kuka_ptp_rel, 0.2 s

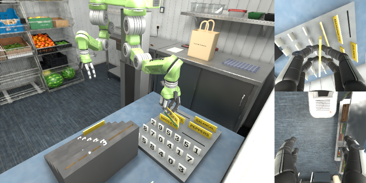R joints -32 -56 93 82 105 165 48, 314 -48 162, 0 0 -100, 0 100 0, 126, tips 18 -74 147, 18 74 147, -18 74 147, -18 -74 147. L joints 70 -12 82 43 54 -146 -35, 209 615 157, -7 5 -100, -93 37 9, 0, tips 18 7 146, 18 -9 146, -18 -9 146, -18 8 146. Torso joints 772. Base. Camera 819 969 678, -61 -60 -52, -72 70 4

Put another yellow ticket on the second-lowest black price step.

L: PTP_REL {A1 -6.05, A2 -9.44, A3 5.13, A4 5.46, A5 0.07, A6 -1.66, A7 -1.08}
